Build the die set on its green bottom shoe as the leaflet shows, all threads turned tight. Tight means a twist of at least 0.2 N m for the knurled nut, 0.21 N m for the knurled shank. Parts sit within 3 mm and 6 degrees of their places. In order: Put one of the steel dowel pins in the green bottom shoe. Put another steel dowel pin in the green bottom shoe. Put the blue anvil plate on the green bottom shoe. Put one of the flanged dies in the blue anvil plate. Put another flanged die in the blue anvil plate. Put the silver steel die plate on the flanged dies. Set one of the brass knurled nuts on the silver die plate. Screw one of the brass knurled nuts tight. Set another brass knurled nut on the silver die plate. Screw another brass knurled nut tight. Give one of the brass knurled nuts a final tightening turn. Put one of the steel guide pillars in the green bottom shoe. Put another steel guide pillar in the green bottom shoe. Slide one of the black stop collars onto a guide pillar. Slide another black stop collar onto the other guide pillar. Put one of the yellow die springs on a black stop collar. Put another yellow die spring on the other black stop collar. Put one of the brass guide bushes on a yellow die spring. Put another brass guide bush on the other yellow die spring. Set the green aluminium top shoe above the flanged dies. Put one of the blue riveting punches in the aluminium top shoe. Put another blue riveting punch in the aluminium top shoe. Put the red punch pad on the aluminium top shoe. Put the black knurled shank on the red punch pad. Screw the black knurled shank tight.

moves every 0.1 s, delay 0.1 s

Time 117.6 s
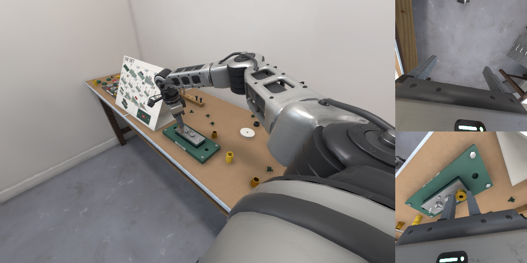C539 R480604386518598507461500592025e530532345 L393533266500600500431500428110e398490195 E454540

hold
hold
hold
R500501500499500502500
R500502500497500506500
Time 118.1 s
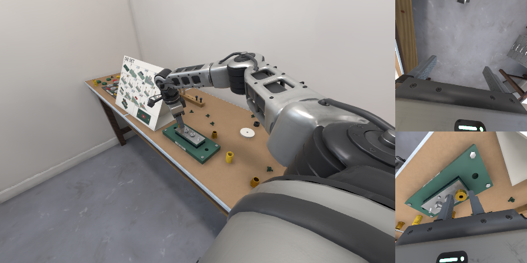C539 R480604385517598507461500592035e530532345 L393533266500600500431500428110e398490195 E454540

R500502500496500510500
R499501500495500512500
R499500500496500510500
R499500500498500506500
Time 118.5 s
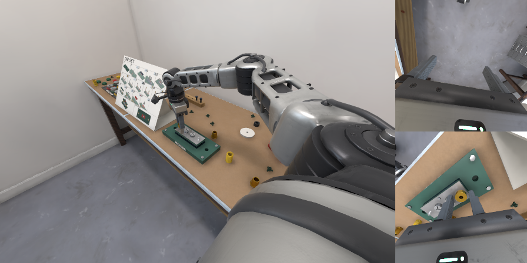C539 R480604386503600501461500592035e535533345 L393533266500600500431500428110e398490195 E454540

hold
R500500500
R500500500500500500464
hold
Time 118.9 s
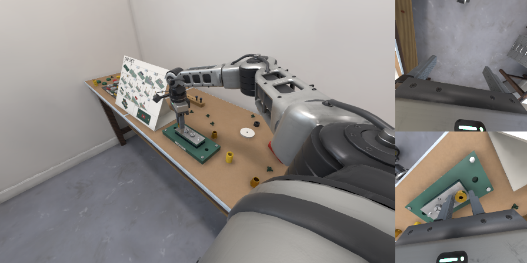C539 R479604386500600500461500592033e537534345 L394533266500600500431500428110e398490195 E454540

hold
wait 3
R500500500500523500500
R500500500500546500500
R500500500500555500500
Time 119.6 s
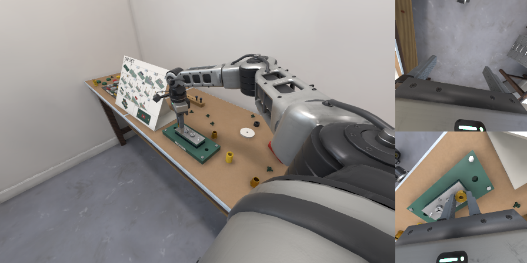C539 R479604385500600500483500599026e537534345 L393533266500600500431500428110e398490195 E454540

R500500500500556500500
R500500500500556500500
R500500500500556500500e498496501
R500500500500556500500
